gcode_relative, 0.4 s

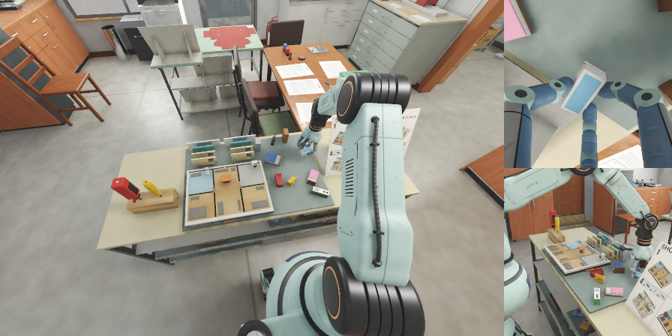R 570 -177 79, 1 -1 -100, 98 20 1, 28, tips 0 -27 147, 15 12 145, -16 12 144. Base. Camera 39 198 774, 55 -9 -83, -17 -99 0

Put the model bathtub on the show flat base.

G91 G1 X-4.9 Y91.3 Z37.5 A0.0 B0.5 C-1.9 S12.6
M100 (index) 2.1 -1.6 -0.4
M100 (middle) -2.1 -1.8 0.6
